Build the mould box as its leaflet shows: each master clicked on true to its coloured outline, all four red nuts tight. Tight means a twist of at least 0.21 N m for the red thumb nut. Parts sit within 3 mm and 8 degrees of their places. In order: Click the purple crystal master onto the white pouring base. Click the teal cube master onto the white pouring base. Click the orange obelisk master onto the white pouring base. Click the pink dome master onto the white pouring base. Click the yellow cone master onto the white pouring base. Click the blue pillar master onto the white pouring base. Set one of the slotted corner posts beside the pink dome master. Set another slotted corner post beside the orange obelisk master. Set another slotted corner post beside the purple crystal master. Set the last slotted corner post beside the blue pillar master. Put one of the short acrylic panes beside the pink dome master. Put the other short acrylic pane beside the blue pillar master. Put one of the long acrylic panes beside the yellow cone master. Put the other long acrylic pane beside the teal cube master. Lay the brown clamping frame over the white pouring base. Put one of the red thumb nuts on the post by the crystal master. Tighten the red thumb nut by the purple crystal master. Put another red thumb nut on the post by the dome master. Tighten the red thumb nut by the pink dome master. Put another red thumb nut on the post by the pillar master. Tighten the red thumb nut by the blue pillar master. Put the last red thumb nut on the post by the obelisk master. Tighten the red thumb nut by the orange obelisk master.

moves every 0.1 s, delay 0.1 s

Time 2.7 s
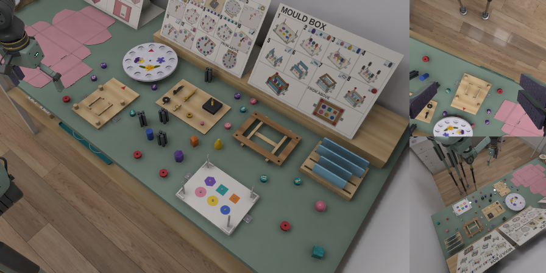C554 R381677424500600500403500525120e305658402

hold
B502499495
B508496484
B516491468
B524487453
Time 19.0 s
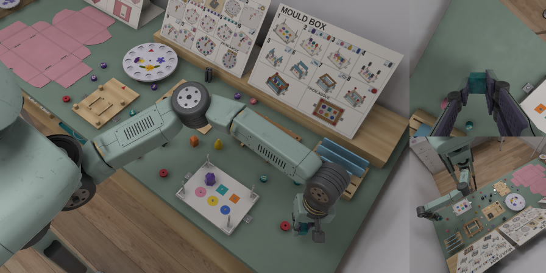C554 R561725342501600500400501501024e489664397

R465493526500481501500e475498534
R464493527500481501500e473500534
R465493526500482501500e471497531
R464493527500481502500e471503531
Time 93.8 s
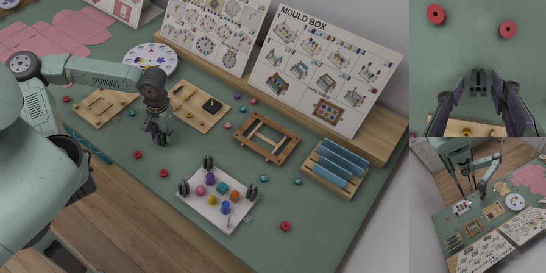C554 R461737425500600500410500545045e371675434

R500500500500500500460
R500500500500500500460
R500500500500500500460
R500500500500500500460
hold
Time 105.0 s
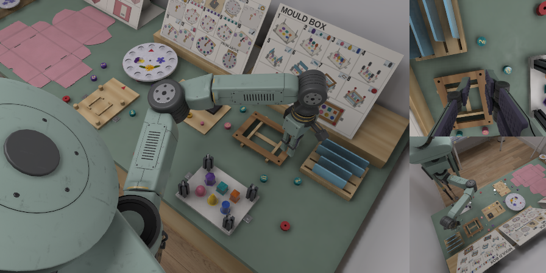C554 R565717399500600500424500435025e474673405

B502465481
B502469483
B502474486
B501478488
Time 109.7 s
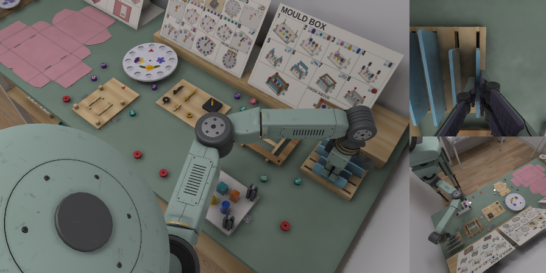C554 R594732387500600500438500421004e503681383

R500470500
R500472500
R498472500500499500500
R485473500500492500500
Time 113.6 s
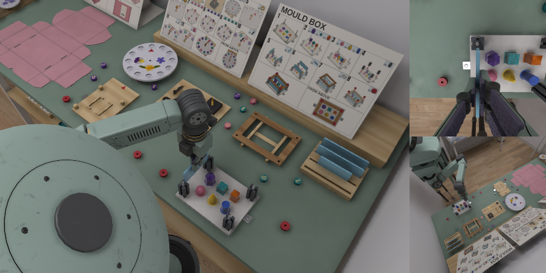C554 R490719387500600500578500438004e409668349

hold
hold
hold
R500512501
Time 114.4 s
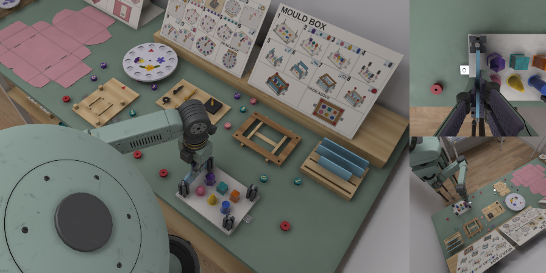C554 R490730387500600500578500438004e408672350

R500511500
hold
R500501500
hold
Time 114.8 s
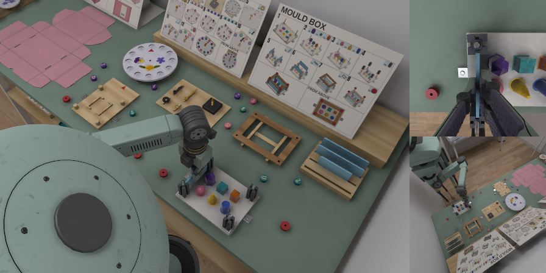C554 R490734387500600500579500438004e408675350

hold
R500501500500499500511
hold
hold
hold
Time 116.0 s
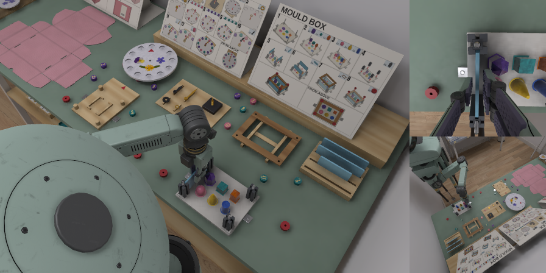C554 R490732387500600500579500439017e408674350

R503480500499502500503
R517482502499508500500
R534481503500515500500
R544488503500519500500
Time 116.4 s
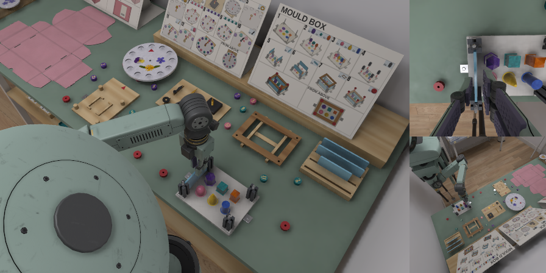C554 R493722387500600500576500435017e411669352

R548496503500520500500
R549501503500519500500
R548503503500519499500
R549503503500519499500
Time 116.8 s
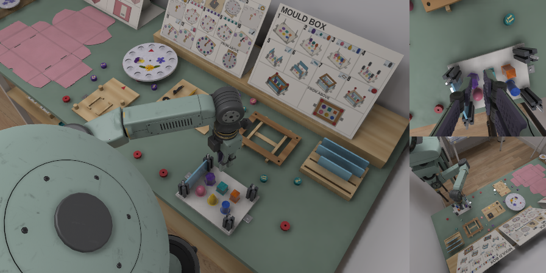C554 R513719389499600500555500416020e426667366

R548503503501519499500
R548503503501519499500
R548503503500519500500
R549503503500519500500
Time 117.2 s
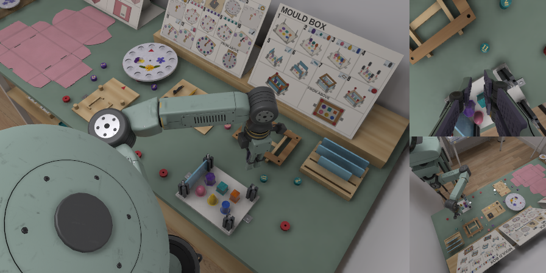C554 R534720390500600500528500404020e445668377

R549503503501519499500
R549502503501519499500
R548502503500519499500
R549503503500519499500
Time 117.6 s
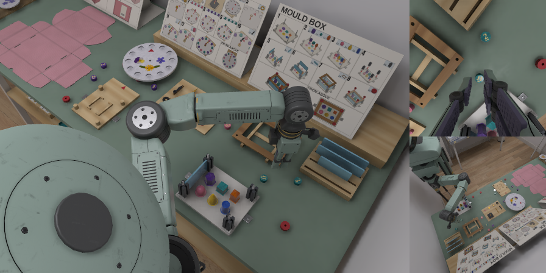C554 R555721391499600500501500400020e466669383

R548503504501519499500
R548503504501519499500
R548503503501519499500
R548503503501519499500
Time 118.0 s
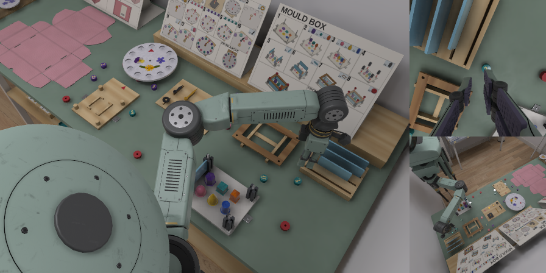C554 R576722393500600499472499404020e487671384

R547503504501519499500
R540503504500520499500
R529503503500518499500
R516503502501511499500
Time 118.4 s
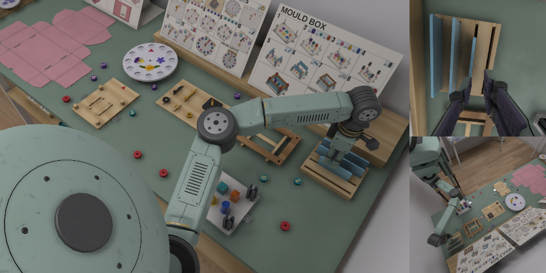C554 R595724394500600499446499416020e507673381

hold
hold
hold
R500500500500500500500
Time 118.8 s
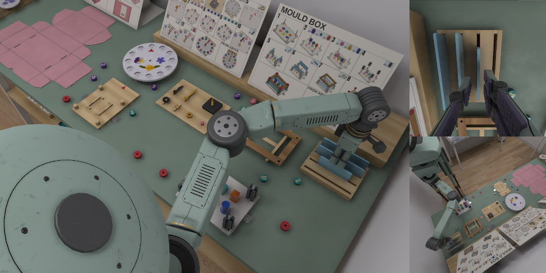C554 R599724394500600500438500421020e511674380

hold
R500504500
R500512500
R500518499
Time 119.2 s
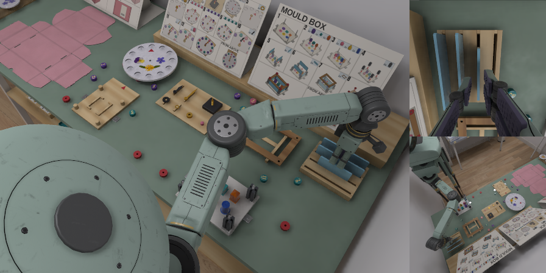C554 R599725394500600500438500422020e511674380

R500520499
R500517499
R500514499
R500509500
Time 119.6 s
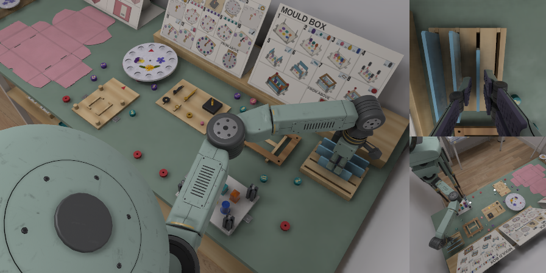C554 R599733394500600500438500422020e510678380

hold
hold
R500499499500500500480
hold
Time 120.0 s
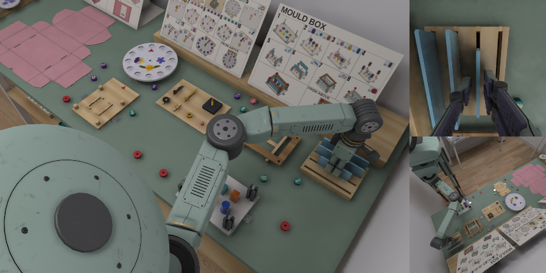C554 R599735394500600500438500421020e510679381

R500500500
hold
hold
hold
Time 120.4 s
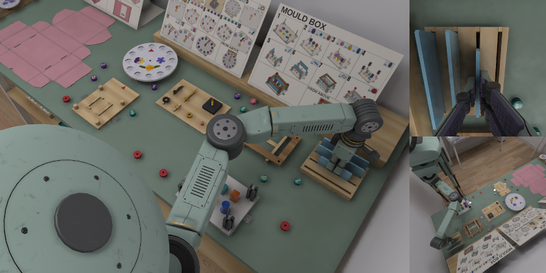C554 R599735394500600500438500421005e510679381

hold
hold
hold
hold
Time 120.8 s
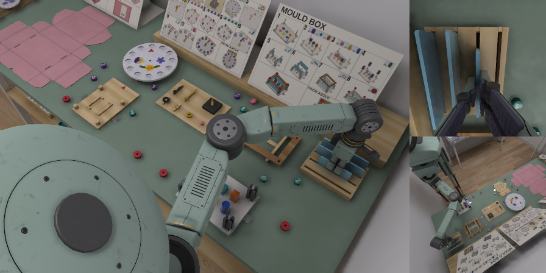C554 R599735394500600500438500421004e510679381

R500488500
R500475500
R500468500
R500470500
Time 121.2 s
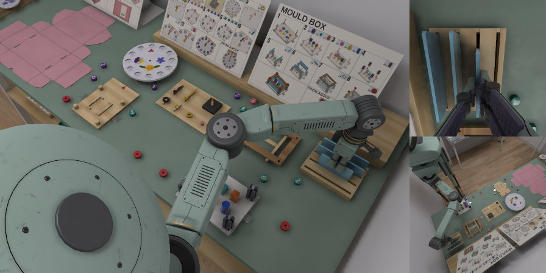C554 R599730394500600500438500421004e510677380

R500470500
R498471499500499500500
R489474495500492500500
R479478491500485500500
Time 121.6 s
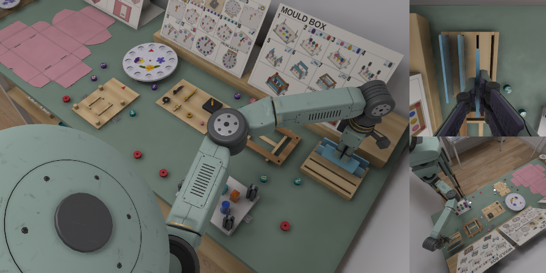C554 R599717394500600500438500421004e511670379

R472484489500481500500
R468489487499481500500
R467494486499481501500
R466496485499481501500e467497506
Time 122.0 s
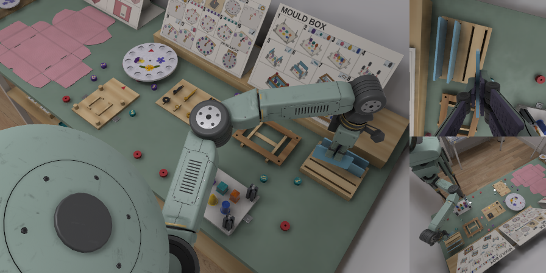C554 R588709389501600501460501408004e499665381

R466497485499481501500
R466498486499481501500
R466498486499480501500
R466498485499480500500
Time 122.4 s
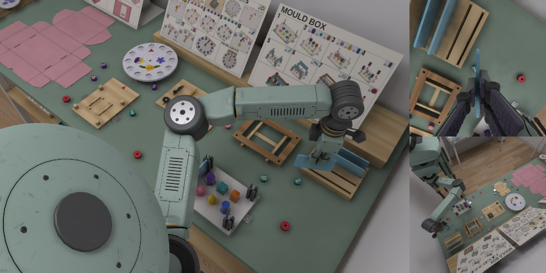C554 R574708383500600501487501401004e485663383

R466497485500480500500
R466498485500481501500
R467498486499481501500
R466498486499481500500
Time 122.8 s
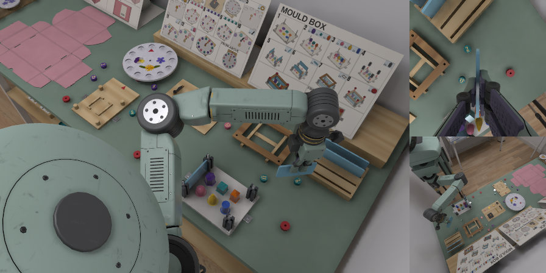C554 R560707376500600501516501401004e470660381

R466497486499481500500
R466497485499480500500
R466497485499481501500
R466498486499481501500
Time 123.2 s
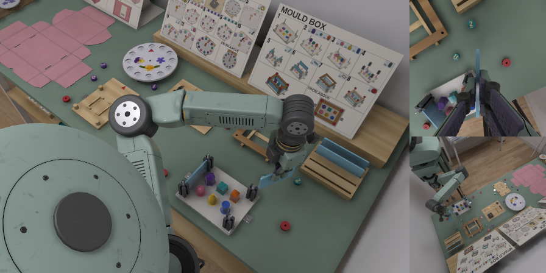C554 R545706370501600501543500410004e455656377

R467500486500481500500
R468503486500481500500
R470509487499481501500e473513492
R474515489499483501500e475520496
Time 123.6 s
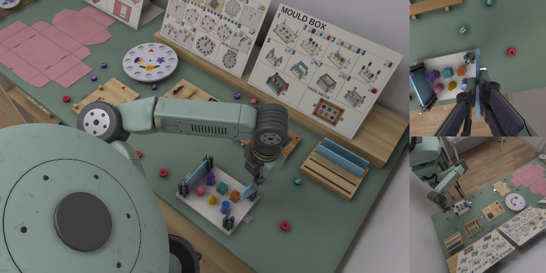C554 R531706364501600501567500426004e441653370

R484521494499489501500e485517499
R494523497e494510501
R500518499500500500500e500508503
R501511500e499505502
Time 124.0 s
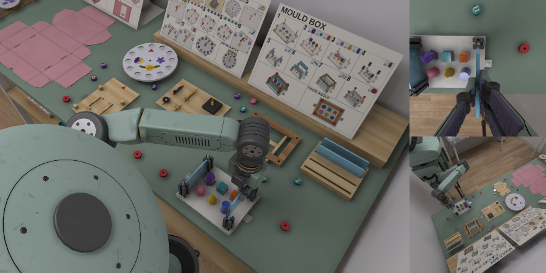C554 R523714361500600500579500438004e434660369

R500504501
hold
R500500500
hold
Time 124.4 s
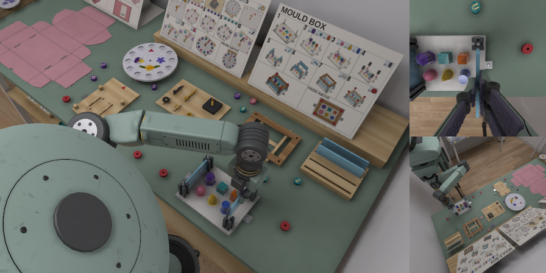C554 R523717361500600500578500438004e434662369

hold
R501503500
R501506501500499500500
R501508501
R500508500
hold
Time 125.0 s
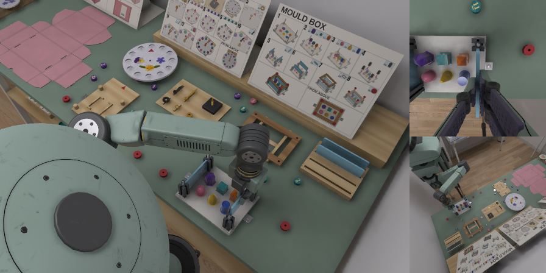C554 R524719361500600500579500438004e434662370

hold
R500500500
hold
R500502500
R500512500
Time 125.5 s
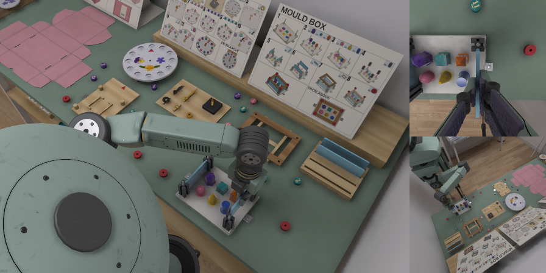C554 R524720361500600500579500438004e434663370

R500523500
R500527500
R500524500
R500517500
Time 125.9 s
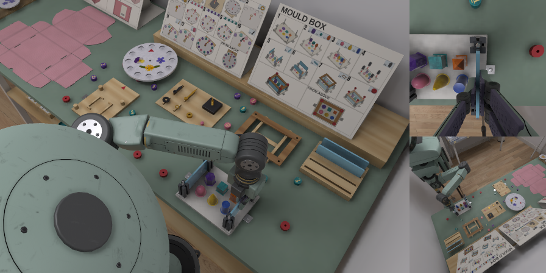C554 R524728361500600500579500439004e434666371

R500510500
R500505500
hold
hold
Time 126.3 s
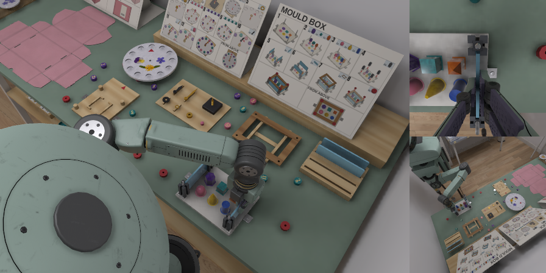C554 R524733361500600500579500438004e434668372

R500501500500500500511
hold
hold
hold
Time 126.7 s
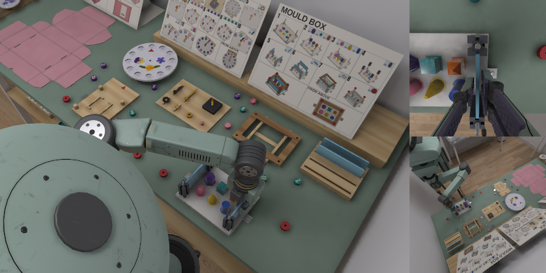C554 R524734361500600500579500438016e434668372

hold
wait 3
R500488500
R500475500
R499472500
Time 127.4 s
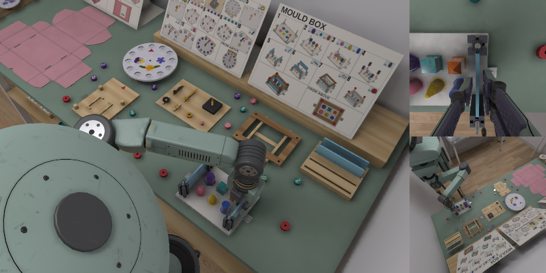C554 R524732361500600500579500438017e434667372

R502475501500501500503
R513479507500508500500
R526482512500515500500
R533490515500518501500
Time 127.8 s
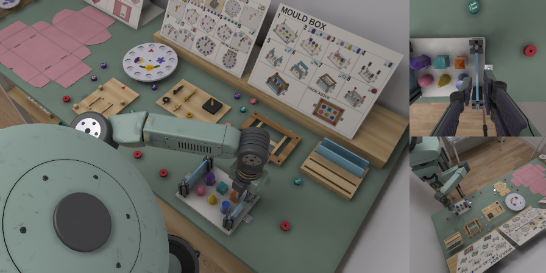C554 R526720362501600500576500435020e436663371

R536496518500520500500
R536501518500519500500
R536503518500519500500
R537503517500519500500
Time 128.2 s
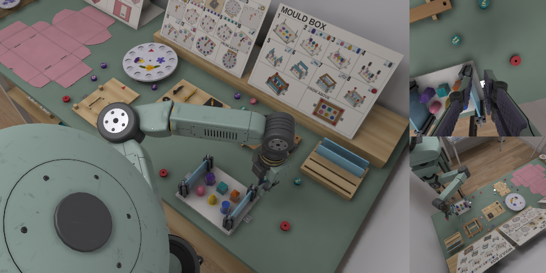C554 R541718369500600500555500416020e451664378

R536503517501519499500
R536504518501519499500
R537504519501520499500
R537504518500519499500
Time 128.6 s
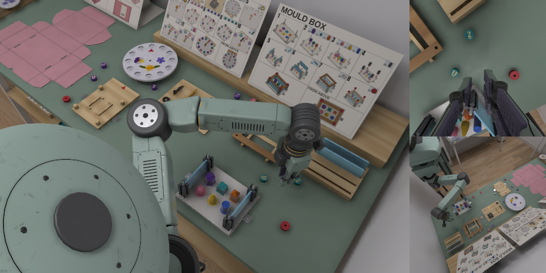C554 R556719377500600500529500404020e467667383

R536503517501519499500
R537503518501519500500
R536503518501519500500
R537503518500519499500
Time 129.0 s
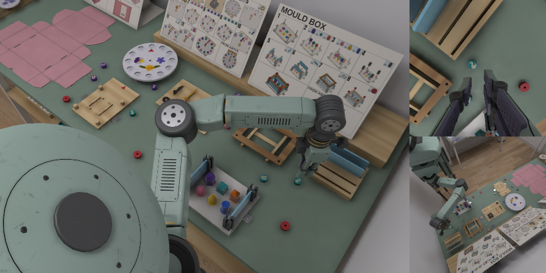C554 R572721385499600499501500400020e482670384

R537504518500519499500
R536504518501519499500
R537503518501520499500
R536504518501519499500
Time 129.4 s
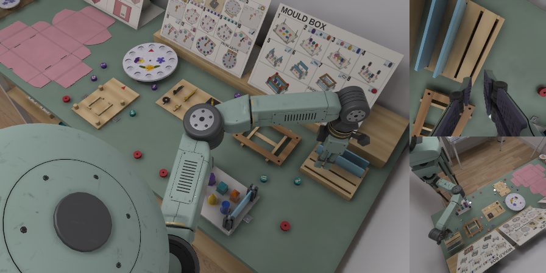C554 R588722392499600499472499404020e499672383

R536504518501519499500
R530505515501519499500
R522505511501518499500
R511503506501511499500
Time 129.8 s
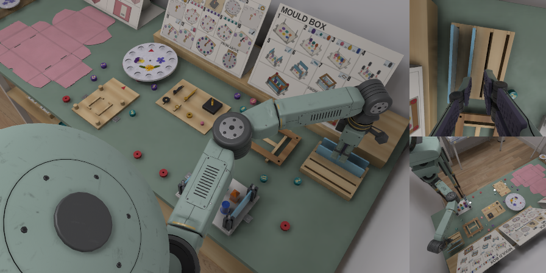C554 R602724399499600499446499416020e516675378

R504501503
hold
hold
R500508500
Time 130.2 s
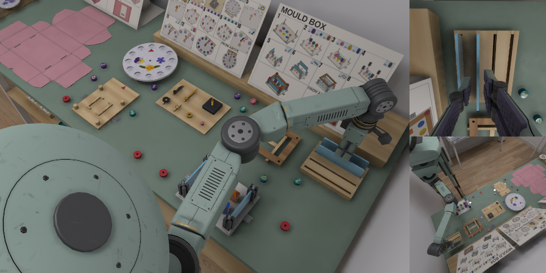C554 R605725401500600499438499421020e519675376

R499516501
R499520501
R500519501
R500515500
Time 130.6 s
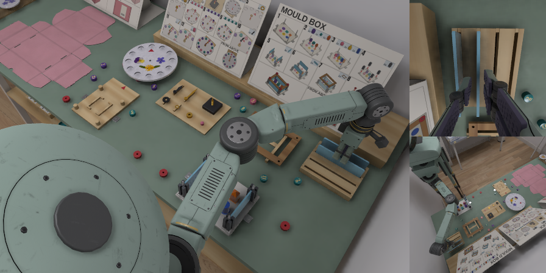C554 R605730401500600500438500421020e518678377

R499511500
R500506500
hold
hold
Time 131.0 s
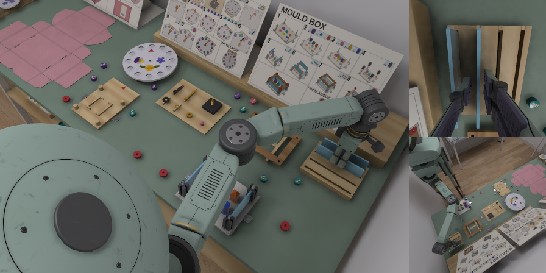C554 R605735401500600500439500421020e518680378

R500500500500501500480
hold
hold
hold
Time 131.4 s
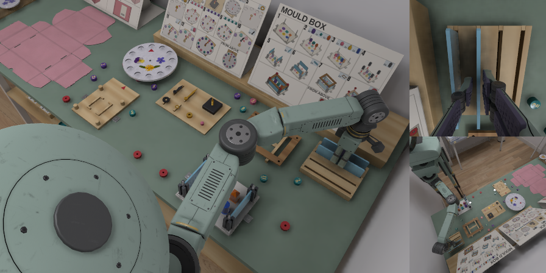C554 R605735401500600500438500422013e518680378

hold
hold
hold
hold
